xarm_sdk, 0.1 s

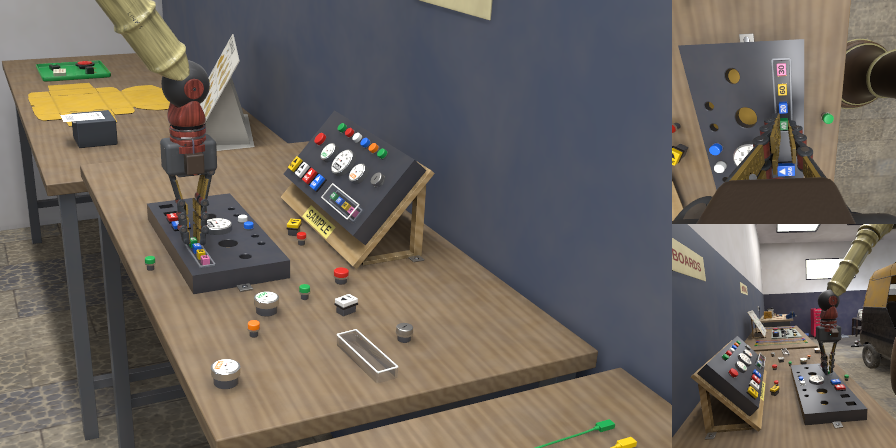R 569 -121 922, 0 0 -100, -94 34 0, 12. Camera -248 -1361 1545, 64 67 -38, 73 -68 2
arm.set_servo_cartesian([568.7, -120.8, 922.4, -180.0, -0.2, -109.7])
arm.set_gripper_position(76)

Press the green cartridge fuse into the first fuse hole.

arm.set_servo_cartesian([567.1, -119.9, 907.7, -180.1, -0.1, -109.6])
arm.set_gripper_position(43)
